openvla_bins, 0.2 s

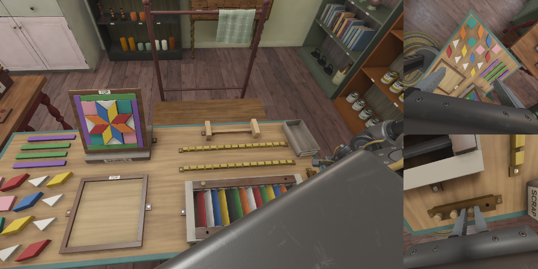R 495 194 818, -3 60 80, -9 -80 60, 17. L -694 47 407, -2 61 79, -56 -66 50, 110. Camera 804, 3 -60 -80

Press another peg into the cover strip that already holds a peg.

122 111 106 128 128 128 0 128 128 128 128 128 128 255
